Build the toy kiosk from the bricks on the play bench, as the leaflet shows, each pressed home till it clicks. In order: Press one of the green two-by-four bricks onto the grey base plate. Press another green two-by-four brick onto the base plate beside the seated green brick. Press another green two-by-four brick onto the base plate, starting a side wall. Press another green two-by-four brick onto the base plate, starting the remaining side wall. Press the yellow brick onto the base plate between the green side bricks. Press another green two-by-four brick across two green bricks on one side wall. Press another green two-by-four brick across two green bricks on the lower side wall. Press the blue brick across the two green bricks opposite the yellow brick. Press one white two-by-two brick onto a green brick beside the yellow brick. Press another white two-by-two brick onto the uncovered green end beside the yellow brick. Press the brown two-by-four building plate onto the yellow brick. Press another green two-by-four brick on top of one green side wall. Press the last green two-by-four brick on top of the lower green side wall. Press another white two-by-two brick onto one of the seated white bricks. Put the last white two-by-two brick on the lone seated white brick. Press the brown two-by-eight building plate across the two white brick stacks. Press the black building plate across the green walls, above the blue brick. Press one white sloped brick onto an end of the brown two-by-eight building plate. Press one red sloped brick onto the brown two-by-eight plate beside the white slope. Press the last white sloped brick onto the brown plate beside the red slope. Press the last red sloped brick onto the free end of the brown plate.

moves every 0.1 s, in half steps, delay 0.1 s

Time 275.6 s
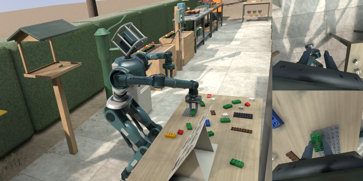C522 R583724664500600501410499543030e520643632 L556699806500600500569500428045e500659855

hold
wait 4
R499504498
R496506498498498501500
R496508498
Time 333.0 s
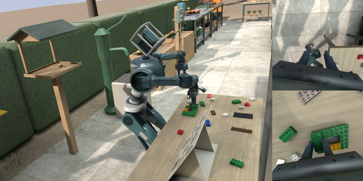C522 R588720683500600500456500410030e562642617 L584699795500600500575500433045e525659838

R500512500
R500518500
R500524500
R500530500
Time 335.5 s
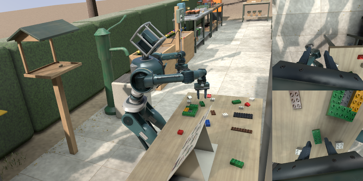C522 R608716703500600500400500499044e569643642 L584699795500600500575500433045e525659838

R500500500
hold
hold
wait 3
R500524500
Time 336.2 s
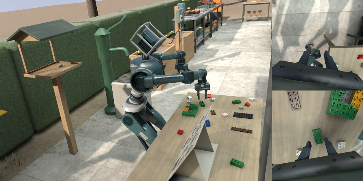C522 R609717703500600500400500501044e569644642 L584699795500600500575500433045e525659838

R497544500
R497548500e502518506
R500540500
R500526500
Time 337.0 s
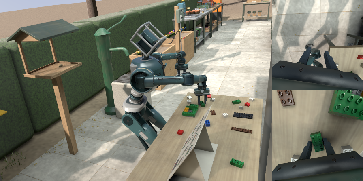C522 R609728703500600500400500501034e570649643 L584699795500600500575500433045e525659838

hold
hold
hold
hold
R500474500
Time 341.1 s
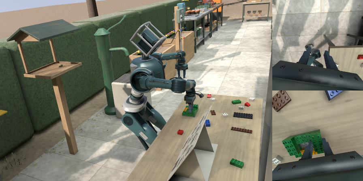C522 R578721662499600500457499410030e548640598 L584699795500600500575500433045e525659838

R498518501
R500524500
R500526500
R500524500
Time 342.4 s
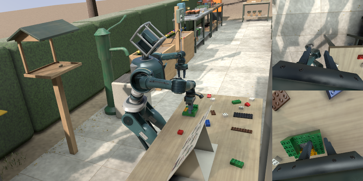C522 R577722662499600500457499410041e548641598 L584699795500600500575500433045e525659838

R504454495500506500500
R518450470500532500500
R536460443499560498500e469478473
R546482426500576500500e466486473
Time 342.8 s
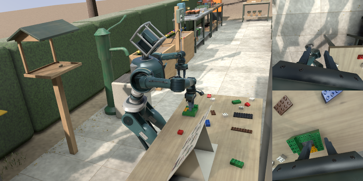C522 R579714659499600500448500414044e545637596 L584699795500600500575500433045e525659838

R550498421502584499500
R552506417500588500500
R552506417499586498500
R546510423499580498500
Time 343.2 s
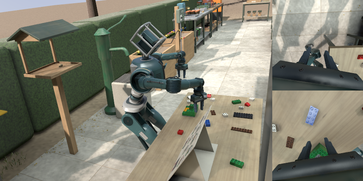C522 R590712642499600501408500460044e539637591 L584699795500600500575500433045e525660838

R542514434500570500500
R528520453500548500500
R516522474499526498500
R506514488499512498500
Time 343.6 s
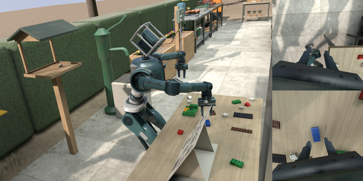C522 R598715628500600501400500510044e537639589 L584699795500600500575500433045e525660838

hold
hold
hold
hold
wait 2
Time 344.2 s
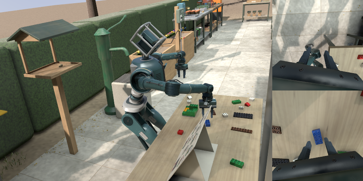C522 R599717627500600500401500515044e537640589 L584699795500600500575500433045e525660838

R501524502e509502506
R500546503500498500500
R498550501
R500540500
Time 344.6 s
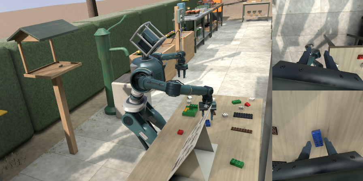C522 R599723627500600500401500514044e539641590 L584699795500600500575500433045e525659838

R501526502
R500514500500500500460
R500506500500500500460
R500502500500500500460
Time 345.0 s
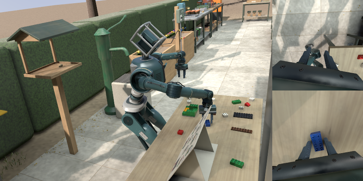C522 R599728627500600500401500514039e540644591 L584699795500600500575500433045e525659838

R500500500500500500466
hold
hold
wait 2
R500476500
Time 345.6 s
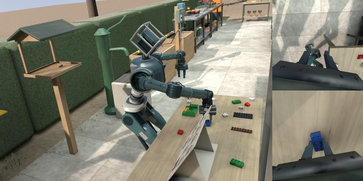C522 R599728627500600500401500514030e540644591 L584699795500600500575500433045e525659838

R498452504
R493436525500506500500
R485436552500510500500
R477454582500516500500
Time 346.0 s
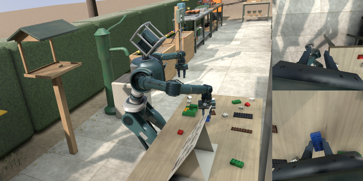C522 R598718631501600500402501517030e539641590 L584699795500600500575500433045e525659838

R469476605500520503500
R466488615501522502500e544482542
R467490613500522500500
R469494605500522500500
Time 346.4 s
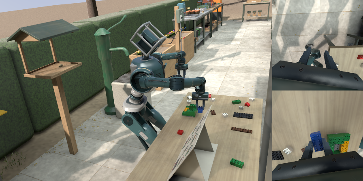C522 R591712653500600500405500531030e545636596 L584699795500600500575500433045e525659838

R474500592501518502500
R480510563503512500500
R488518535502508499500
hold
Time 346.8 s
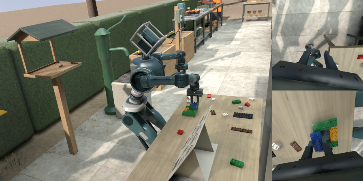C522 R587713670500600500409500542030e554635606 L584699795500600500575500433045e525659838

R500504503
hold
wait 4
R500508500
R500514500501500502500
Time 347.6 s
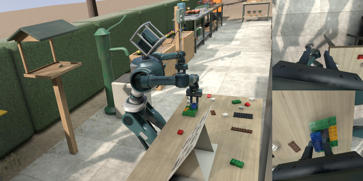C522 R586714671500600500410500543030e555636607 L584699795500600500575500433045e524659838

R500514500
R500510500
R500510500
R500508500
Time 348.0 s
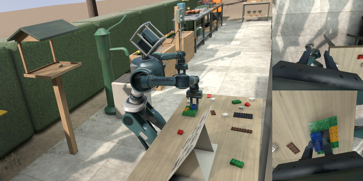C522 R586717671500600500410499543030e555637607 L584699795500600500575500433045e524659838

R500506500
hold
hold
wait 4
R500504500
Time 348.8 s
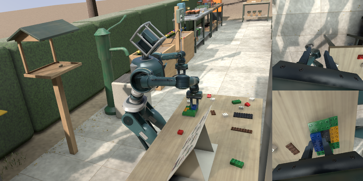C522 R586718671500600500410499543030e555638607 L584699795500600500575500433045e524659838

R500508500
R500510500
R500508500
R500506500
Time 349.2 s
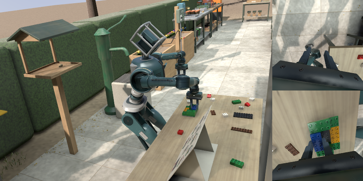C522 R586720671500600501410499543030e555639607 L584699795500600500575500433045e524659838

hold
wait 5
R500502500
R498504501
R498506501
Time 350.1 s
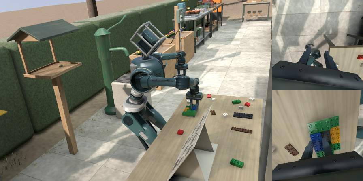C522 R586720671500600500410499543030e555639607 L584699795500600500575500433045e524659838

R500506500
R500512500
R500520500
R500526500
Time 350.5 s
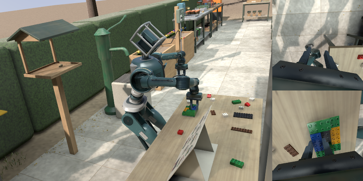C522 R586721671500600500410500543030e556640608 L584699795500600500575500433045e525659838

R500528500
R500526500
hold
hold
R500514500
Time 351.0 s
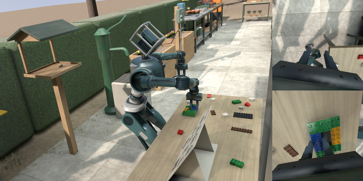C522 R586722671500600500410500543030e556640608 L584699795500600500575500433045e524659838

R500504500500500500511
R500502500e501494502
R500500500e501494502
Re500494500
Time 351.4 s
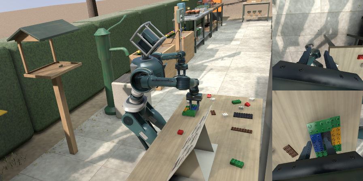C522 R586722671500600500410500543041e556640608 L584699795500600500575500433045e524659838

R500496500501500502504
R500476500
R502456506500498500500
R501452536499492498500
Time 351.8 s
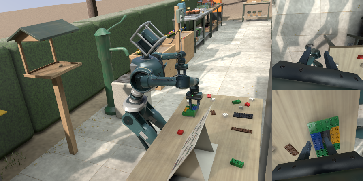C522 R586719671499600501410499543045e556639608 L584699795500600500575500433045e524658838

R498458570500484500500
R497478597498480501500
R498498612500476500500
R498508619500474500500
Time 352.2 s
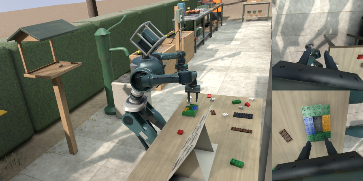C522 R586712688500600500405500532045e561635617 L584699795500600500575500433045e524658838

R498508616500474500500
R498508609502476499500
R498512594502480499500e515510587
R499518564502486499500
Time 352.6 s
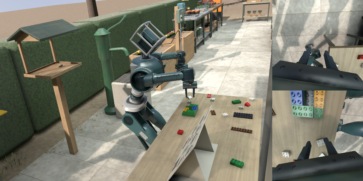C522 R586714712499600500401499513045e569639639 L584699795500600500575500433045e524658838

R500522534
R501516512500498500500
hold
hold
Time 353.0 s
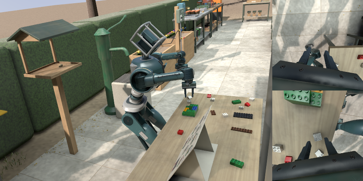C522 R586717719500600500400500509045e570641649 L584699795500600500575500433045e525659838

hold
R500500500
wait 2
R499524498
R498546497
R499548498
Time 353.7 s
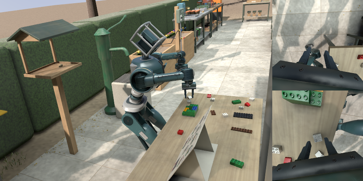C522 R585721719500600500400500509045e570642649 L584699795500600500575500433045e524659838

R500540500
R500528500
R500514500502500499460
R500504500500500500460
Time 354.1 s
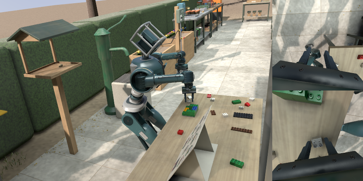C522 R585728719500600500400500509045e570647650 L584699795500600500575500433045e524659838

R500502500500500500460
R500500500500500500467
hold
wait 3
R500474500
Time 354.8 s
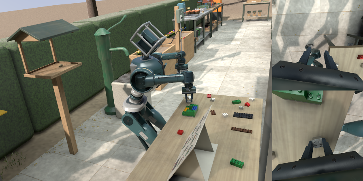C522 R585728719500600500400500509030e570647650 L584699795500600500575500433045e524659838

R498448494500496500500
R489434466499476498500
R474438432500454500500
R463456399500434500500
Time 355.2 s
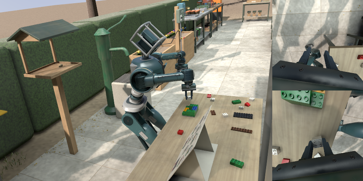C522 R584719716500600500400500501030e570641645 L584699795500600500575500433045e524659838

R455478380498418501500
R452490372498412501500
R452492372498412501500
R455494380498418501500e433486391
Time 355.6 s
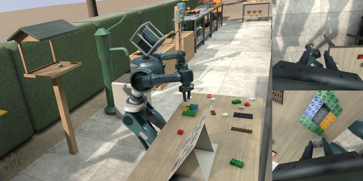C522 R575712691501600500415501447030e562636620 L584699795500600500575500433045e524659838

R460500394498430501500e432488411
R473510426498450501500e450498440
R485518457498470501500e473508468
R493516480498486501500e488510484
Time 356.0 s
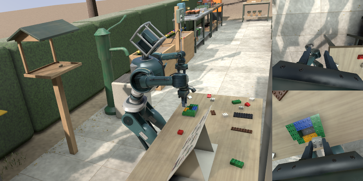C522 R567712670501600501452501413030e549634600 L584699795500600500575500433045e524659838

hold
hold
hold
hold
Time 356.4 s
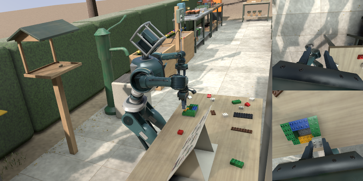C522 R566714667500600500457500410030e547635598 L584699795500600500575500433045e524659838

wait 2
R500518500
R500534500501502502500
R500530500
R503516500500500500500
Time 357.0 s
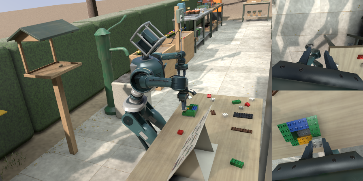C522 R566717667500600500457500410030e548637599 L584699795500600500575500433045e524659838

hold
R500502500
hold
hold
hold
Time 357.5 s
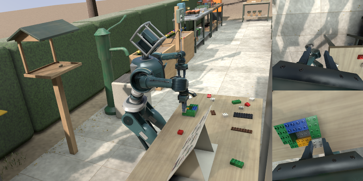C522 R566720667499600500457500410030e549639599 L584699795500600500575500433045e524659838

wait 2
R502500499
R502502499
R500504500
R500508500
R500512500
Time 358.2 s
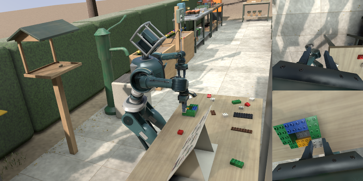C522 R566721667499600500456500410030e549639599 L584699795500600500575500433045e524659838

R500516500
R500522500
R500522500
R500522500
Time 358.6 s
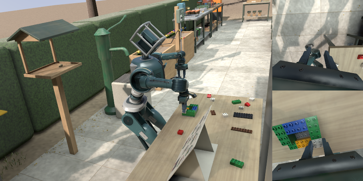C522 R567722667500600500457500410030e549640599 L584699795500600500575500433045e524659838

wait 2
R500512500
R500504500500500500512
R500502500
hold
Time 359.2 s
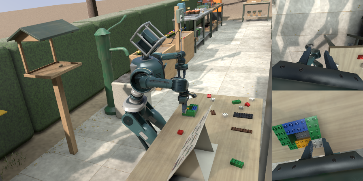C522 R567722667500600500457500410036e549640599 L584700795500600500575500433045e524659838

R498498501
R500494500 L502500496
R499474498 L512494482500498500500
R498450490500504500500 L525492463500496500500
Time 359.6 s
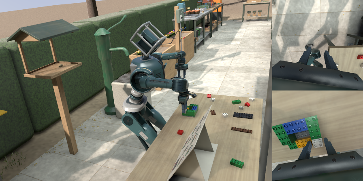C522 R566721667500600500457500410042e549640599 L585699794500600500575500434045e525659838

R489442456500518500500e452460463 L544502435500494500500
R475448420500534500503 L560516411500490500500
R462462390500548500500 L568522396500488500500
R454476376500554500500 L573522388500488500500
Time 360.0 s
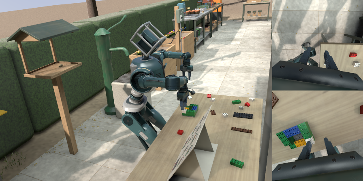C522 R563709655500600500441500419045e538633591 L595701779499600500579500438045e543651837

R447482373500556500500 L574524387499488498500
R440484376500558500500 L574526387500488497500e630454414
R434484378498558501500 L574524387499490498500
R428484380498558501500 L577522387499490498500
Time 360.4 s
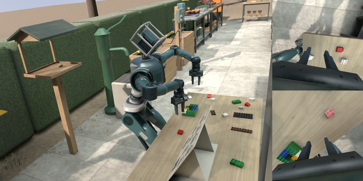C522 R551705628501600501413501451045e503637576 L611706754499600501584501445045e574640823

R421484384498558501500 L577524387499488498500
R419484388498558501500 L574526387499488498500
R421484399498552501500e372570551 L568526396499490498500
R426486413498546501500e401562555 L560526411499490498500e543512401
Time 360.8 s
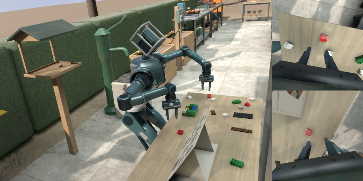C522 R534701604501600501400501492045e466651579 L627711730499600500588501452045e594638799

R441492437498536501500 L542526438e526510433
R457494457500524503500 L525526466499496498500
R478496476500512503500 L512518486499498498500
R494498492498504501500
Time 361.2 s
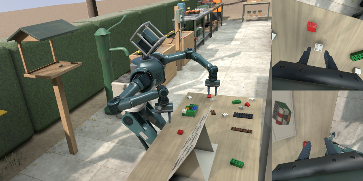C522 R522699592500600501401500515045e449661589 L634717718499600500590501456045e600641782

R499500498
hold
hold
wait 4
L501522502
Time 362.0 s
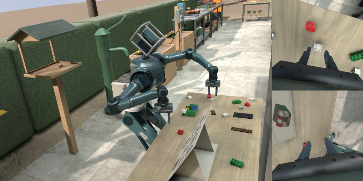C522 R522699592500600500401500515045e449661590 L634717718500600500590500456045e601641782

L503542500500498500500
L500546500
L500538500
L500526500
